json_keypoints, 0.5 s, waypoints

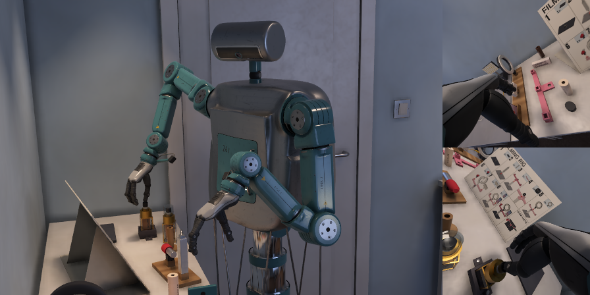R 230 -448 145, 0 0 -100, 99 15 0, 29, tips 15 24 124, 24 69 126, 7 68 125. L 358 201 207, 0 0 -100, -100 0 0, 96, tips 15 12 123, 21 -106 124, 4 -106 125. Base. Camera 1110 1307 735, -57 -80 -20, -81 59 -3
{"right": {"points": [229.8, -447.4, 265.2, 205.5, -451.2, 145.2, 254.4, -443.9, 145.3], "thumb": [15.1, 24.3, 124.5], "index": [24.0, 68.9, 125.8], "middle": [6.7, 68.4, 125.5]}, "left": {"points": [358.3, 200.9, 326.7, 300.3, 200.9, 206.7, 416.3, 200.9, 206.7], "thumb": [15.1, 12.0, 123.1], "index": [21.2, -105.7, 124.2], "middle": [4.1, -106.2, 125.3]}, "base": [0.0, 0.0, 0.000]}

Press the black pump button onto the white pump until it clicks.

{"right": {"points": [229.4, -447.3, 250.3, 205.5, -451.2, 130.3, 253.4, -444.0, 130.3], "thumb": [15.1, 25.3, 124.5], "index": [24.1, 69.2, 125.8], "middle": [6.7, 68.8, 125.7]}, "left": {"points": [358.6, 200.9, 326.3, 300.5, 200.9, 206.3, 416.5, 200.9, 206.3]}, "base": [-0.1, 0.0, 0.000]}
